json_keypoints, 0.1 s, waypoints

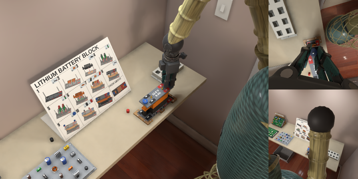R 492 -233 974, 0 0 -100, -64 77 0, 20. Camera 238 683 1964, 28 -60 -75, -91 -42 0
{"arm": {"points": [491.5, -232.9, 1094.1, 504.5, -248.4, 974.1, 479.0, -217.5, 974.0]}}

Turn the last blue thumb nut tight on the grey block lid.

{"arm": {"points": [491.1, -233.2, 1094.3, 507.7, -253.4, 974.3, 474.8, -212.9, 974.3]}}
